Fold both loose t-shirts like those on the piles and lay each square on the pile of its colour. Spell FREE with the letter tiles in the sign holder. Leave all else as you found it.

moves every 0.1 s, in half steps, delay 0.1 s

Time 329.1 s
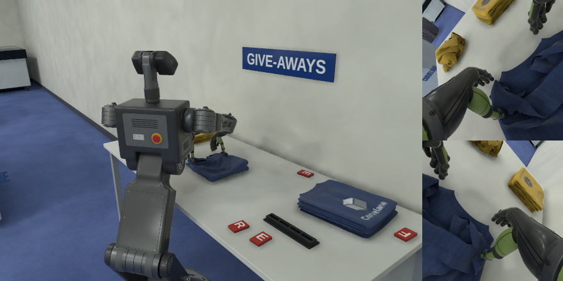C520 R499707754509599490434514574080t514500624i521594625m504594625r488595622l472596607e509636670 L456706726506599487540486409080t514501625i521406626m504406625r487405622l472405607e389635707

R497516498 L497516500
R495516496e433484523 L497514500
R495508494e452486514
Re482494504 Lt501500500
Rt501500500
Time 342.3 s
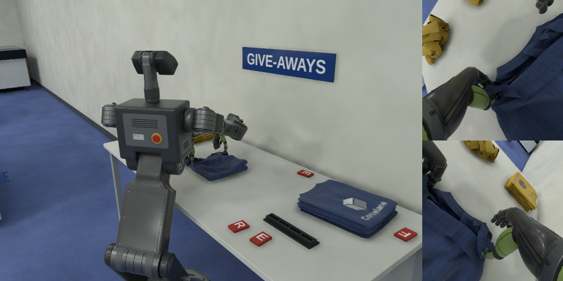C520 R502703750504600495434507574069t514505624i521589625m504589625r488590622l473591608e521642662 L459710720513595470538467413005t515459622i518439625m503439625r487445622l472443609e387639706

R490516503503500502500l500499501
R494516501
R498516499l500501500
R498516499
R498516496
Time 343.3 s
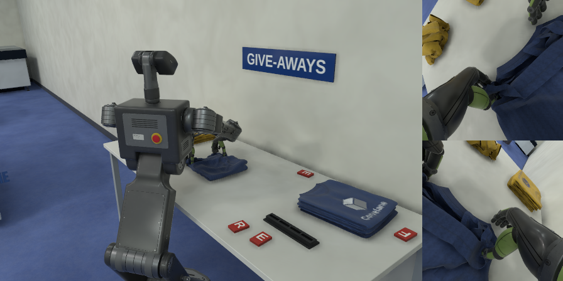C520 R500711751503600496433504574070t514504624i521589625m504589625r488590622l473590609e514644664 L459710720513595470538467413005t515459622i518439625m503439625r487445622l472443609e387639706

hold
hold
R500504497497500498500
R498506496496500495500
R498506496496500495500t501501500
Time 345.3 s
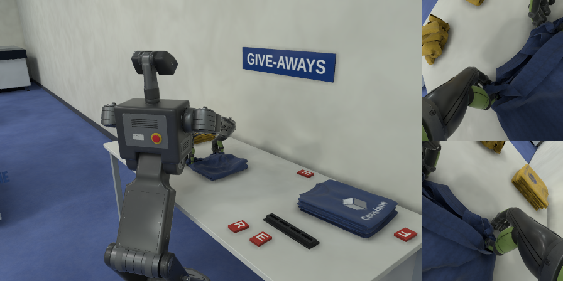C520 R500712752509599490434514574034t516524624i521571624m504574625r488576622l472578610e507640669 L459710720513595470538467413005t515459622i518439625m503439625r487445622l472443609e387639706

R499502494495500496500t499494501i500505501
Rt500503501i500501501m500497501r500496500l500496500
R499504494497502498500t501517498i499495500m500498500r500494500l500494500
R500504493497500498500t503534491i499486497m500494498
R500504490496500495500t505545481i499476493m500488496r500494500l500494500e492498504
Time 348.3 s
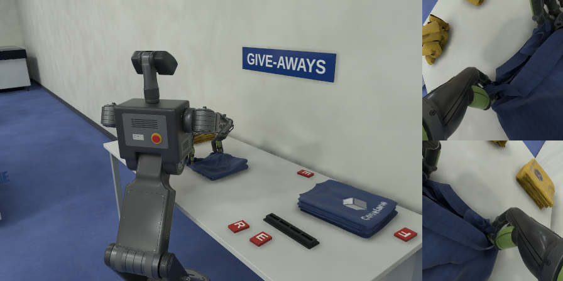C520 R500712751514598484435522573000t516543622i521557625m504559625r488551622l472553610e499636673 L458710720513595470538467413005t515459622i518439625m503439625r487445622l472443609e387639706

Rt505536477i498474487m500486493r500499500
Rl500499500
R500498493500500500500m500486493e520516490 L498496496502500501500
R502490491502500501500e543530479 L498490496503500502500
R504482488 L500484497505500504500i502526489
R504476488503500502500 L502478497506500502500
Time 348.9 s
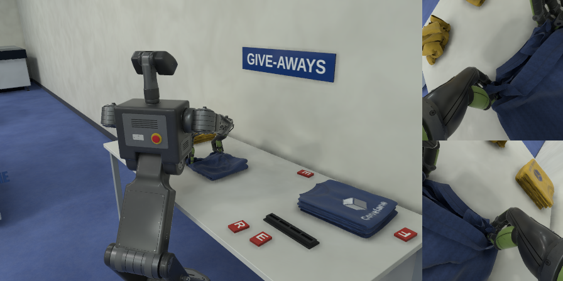C520 R500711751514598484435521573000t516543622i521557626m502558625r488550622l472552610e504639671 L458710720513595471538468413005t515458622i518439625m503439625r487445622l472443609e387639706

R501474488503500502500 L501476496
R500470490503500502500 L501474496504500501500m502514494
R500468490503500502500 L501472496503500502500t507463477
R503466490502500504500 L501470496505500504500
R505462489504502505500 L502466494508500503500
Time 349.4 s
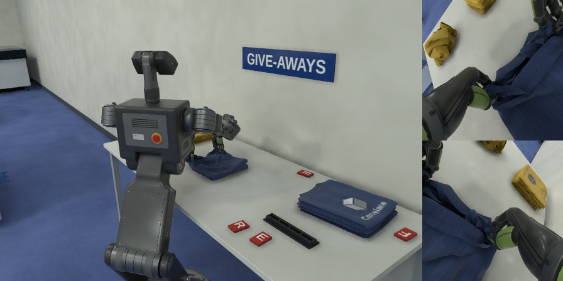C520 R500705749512598487434518573000t516543622i521557626m502558625r488550622l472552610e514643665 L459704719511596475538473412005t515458622i519439625m504439625r487445622l472443609e388636707

R505458486506502505500 L504460491510502503500
R509452482506504505500i498473487 L504454488510504503500
R510446480505504506500 L505448486509504504500
R511442478505502506500e539492477 L506444485511502505500e521466505
R511440478506502505500t506537477m502486494e539488477 L509440484511502505500
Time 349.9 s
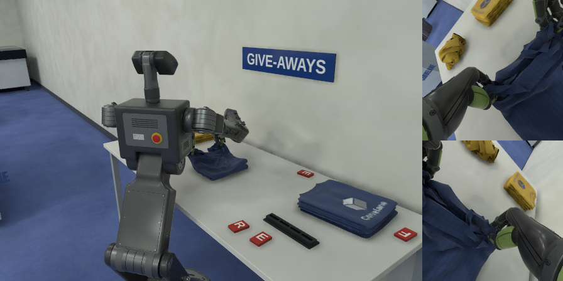C520 R503694746508599492436511576000t516543622i521557626m502558625r488550622l472552610e524644659 L460693717507598483537481409005t515458622i519438625m504438625r487445622l472443609e390631708

R514440478506504505500r500499500 L509440482511504505500
R512442477507504508500l500499500 L509442482510504503500e520458503
R511448478505502506500i498472486m502485493 L507448483510502503500e523446502
R509452482506502505500t506538476 L505452486511502505500i501527488r500501500e522442501
R506460485506502505500r500499500 L504462488511504505500e521450498
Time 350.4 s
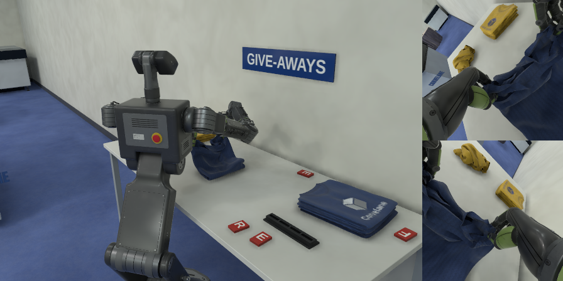C520 R506679741502600498437503578000t516543622i521557626m502558626r488549622l472551610e534642652 L463678713503600493535493407005t515458622i519438626m504438625r487445622l472443609e396619709

R505470486506502505500i498471486 L503470490509504504500e517462497
R502482491 L499482494l500501500
Rl500499500 L497492498502500501500
hold
hold
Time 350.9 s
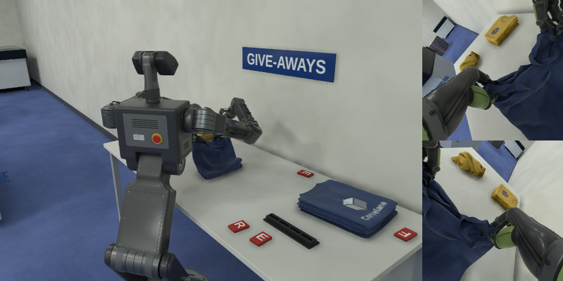C520 R508673739499600502438498579000t516543622i521557626m502557626r488549622l472551610e537642649 L464672712500600500533500406005t516457622i521438626m505438626r487445622l472444609e400611708

Rm503485492
hold
hold
hold
hold
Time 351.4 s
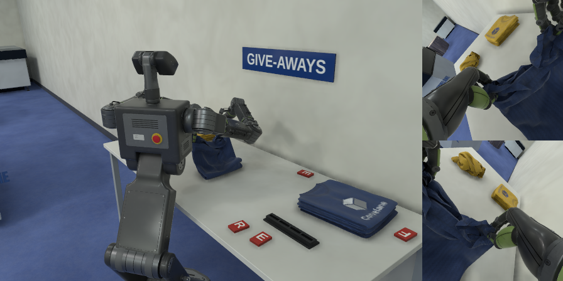C520 R508673739499600502438498579000t517543622i521557627m506558626r488549622l472550610e537642649 L464672712500600500533500406005t516457622i521438626m505438626r487445622l472444609e400611708

hold
hold
hold
hold
hold
L498498499501500498500
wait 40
R502486491502502501500 L499484494502500501500e507478498
R506472485503502502500 L503472490506502502500e514460495
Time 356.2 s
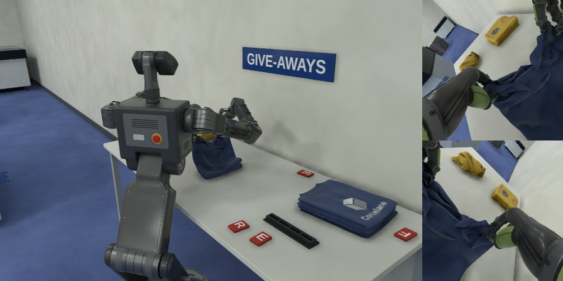C520 R508673739499600502438498579000t517543622i521557627m506558626r488549622l472550610e537642649 L464672712500600500533500406005t516457622i521438626m505438626r487445622l472444609e400611708

R511462481505502504500 L505462486507504500500e519456491
R512458477504502505500 L506460482506504502500e517458490
R513450475505502504500 L506452482506504502500e517448487
R515448473505502504500 L507448483506502502500e517438483
R515450473503502502500 L507448483506502502500e518434479
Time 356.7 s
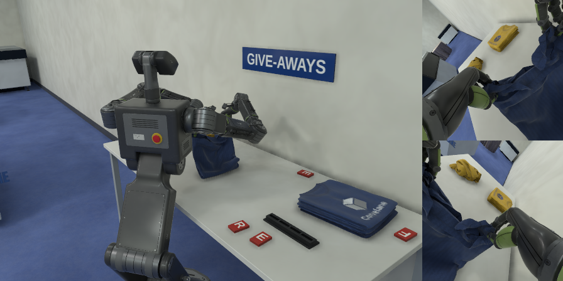C520 R511662733496600506440492580000t517543622i521557627m506558626r488549622l472550610e542640644 L466661708499600506531506405004t516457622i521438626m505438626r487445622l472444609e404599706

R513446475503502502500 L507448483506502502500e517438477
R511446478505502504500 L505448484506504502500
R510448480 L504450488506504502500
R506452485503502502500 L502452491506504502500e503484492
R503456490505502504500 L500454493506504502500
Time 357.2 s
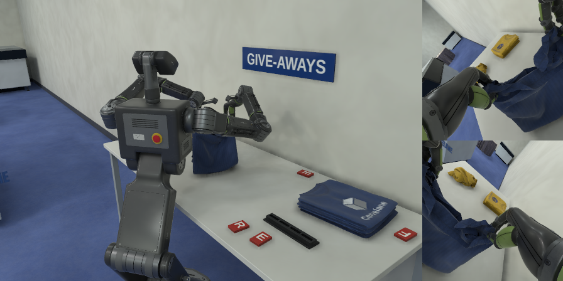C520 R515648728493599510442488581000t517543622i521557627m506558626r488549622l472550610e547636639 L468648705497599511528512405004t517457622i521438626m505438626r487445622l472444609e408585701

R499458494506508505500 L496458499507508500500e493468490
R497458498506514505500 L494460508510516500500e483452485
R496458499508518503500 L489460519510518500500e472458491
R492458501509520504500 L485458527510518500500e464472498
R491460506509518504500 L483460537510518500500e456480505
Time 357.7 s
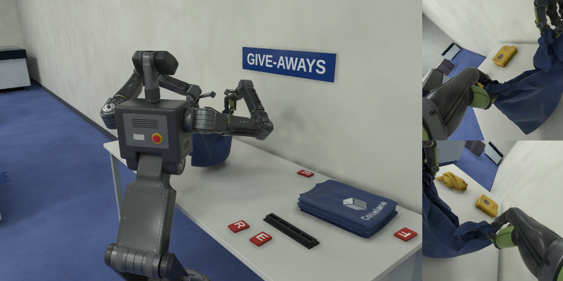C520 R516638728491598517452481586000t516543622i521557627m506558626r488549622l472550610e549633638 L467637708498598519517519403004t517457622i521437626m505438626r487445622l472444609e404576699

R491462506508518503500 L481462543510520500500e451484506
R490462507508518503500 L480462547510518500500
R490464507509518504500 L479464549510518500500
R488468509510518503500 L480468550510518500500
R488474509509518504500 L479472552510518500500
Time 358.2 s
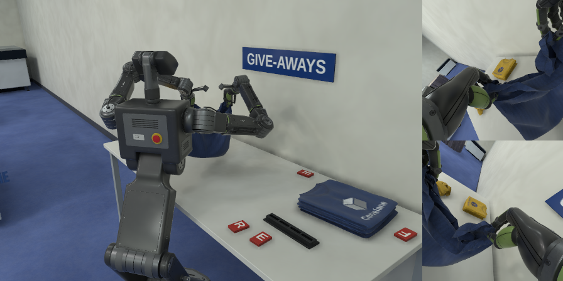C520 R514628731491596527468472591000t516544622i521557627m506558626r488549622l472550610e549631638 L463628721501596528499528404004t518456622i521437626m505438626r487445622l472444609e391572700

R488478509509518504500 L479478549510520500500
R490482507508518503500 L480484545508518499500i499529487
R492490504504512501500 L488490526506510499500
R494496501 Lm500515493
hold
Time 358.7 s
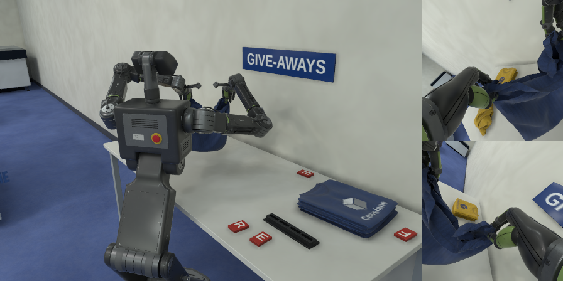C520 R512624733493594534482466592000t516544622i521557626m506558626r488549622l472550610e548631640 L459624732505594534487534407004t518456622i521437626m505438626r487446622l472444609e378573702

hold
L497498498
hold
hold
R496498499
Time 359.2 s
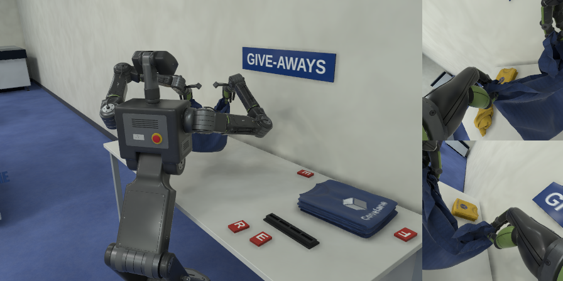C520 R512624733493594534482466592000t516544622i521557626m506558626r488549622l472550610e548631640 L459624732505594534487534407004t518456622i521437626m504438626r487446622l472444609e378573702

hold
hold
hold
hold
hold
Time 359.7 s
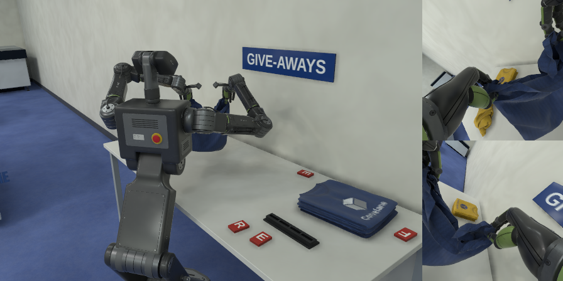C520 R512625733493594534482466592000t516544622i521557626m506558626r488549622l472550610e548631640 L459624732505594534487534407004t518456622i521437626m504438626r487446622l472444609e378573702

hold
R493494502502508501500 L493494517501508498500
R487492508503516500500 L486492537504516498500
R481492513503518500500 L477492548504520498500
R479492515503518500500 L477492548504520498500
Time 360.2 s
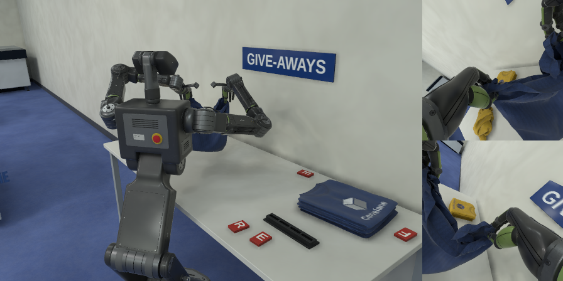C520 R510624735495594535489465593000t516544622i521557626m507558626r488549622l472550610e547631641 L458623737508594535480535409004t519456621i521437626m504438626r487446622l472444609e374574702

R479492515506518499500 L480492547502518497500
R479494512506518499500 L484492545504518498500
R478494513503520500500 L486492547505518496500
R478494513503520500500 L484494548505520496500
R474494515503518500500 L483494550504520498500
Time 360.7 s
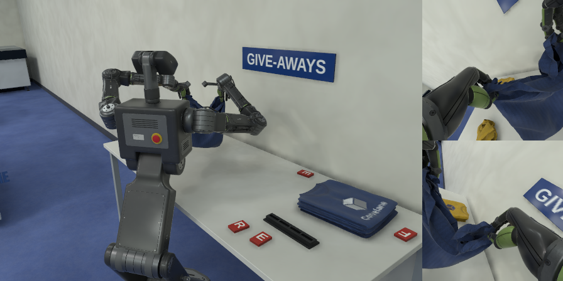C520 R505623739502592539505461592000t516544622i521557626m507558626r488549622l472550610e543631648 L454622750515592535465539415003t519456621i521437626m504439626r487446622l472444609e362580703

R474496515503518500500 L484494548502518497500
R474496515503518500500 L487494548502518497500
R475496514504518501500 L487496548504518498500e486510499
R475496514503518500500 L488496546504518498500
R472498514503518500500m498483492 L491494546504518498500
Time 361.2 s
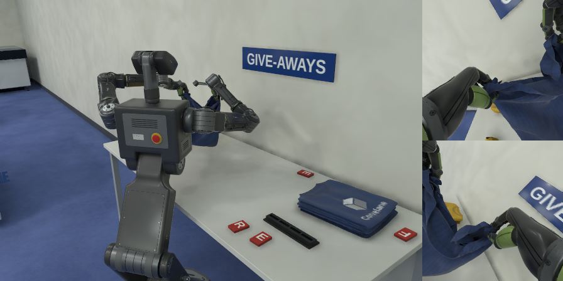C520 R499622744509591540520459589000t515544622i521557626m507559626r488549622l472550610e536630656 L450622764522591534451541423003t520456621i521437626m504439625r487446622l472444609e355585703

R468498514503518500500 L494496548502516497500
R465498514501518498500 L497498552501512498500
R461498513500518500500 L501498553501512498500
R455500511500518500500 L504498555501512498500
R450500510500516500500i498471485r500499500 L506498556503512500500
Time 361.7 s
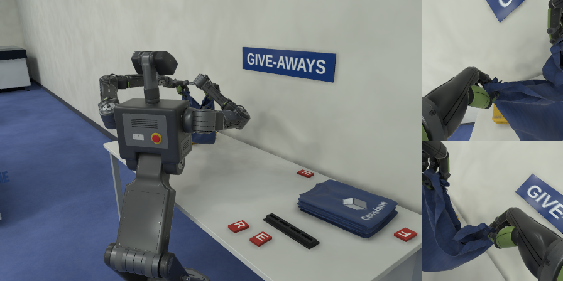C520 R490622749516591539535458584000t516545622i521557626m502554625r488549622l472550610e525628665 L450622779528591531441542431003t521456621i521436626m504439625r487446622l472444609e357588705

R448500509500516500500t506537476 L507498558503510500500
R448500507500516500500e446482530 L507498558503510500500
R448500507500516500500 L508498553502512501500
R454500506500518500500 L508498546500512500500
R459500505500518500500 L508498540501512498500
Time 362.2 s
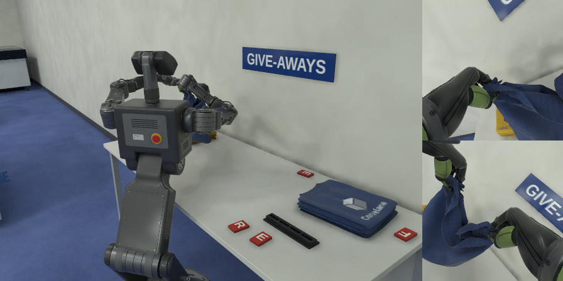C520 R476623751522591536547458577000t516545622i521557626m502553625r488548622l472550610e511624673 L451622795531591528434542437003t521455621i521436626m504439625r487446622l472444609e369596710

R468500504500516500500e454482516 L507498535503510500500
R476500502500514500500e465482511 L505500524502510501500m501514494
R488498499502510501500e477486508 L504500508
L501500496502502501500r500501500
Lt500465478
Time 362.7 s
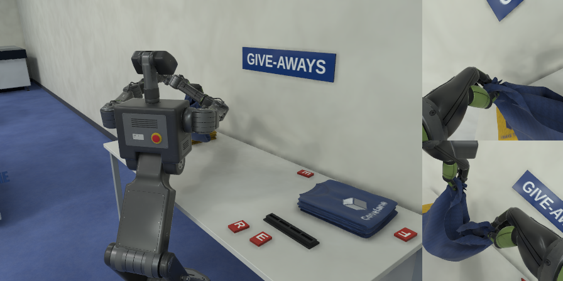C520 R469623753526591533557458571000t516545622i521557626m502553625r488548622l472550610e500620677 L453623802533591525429542443002t522455621i521436626m504440626r487446622l472444609e386601710

hold
hold
Ll501501500
L503496492m501514493
R506498495 L503494490
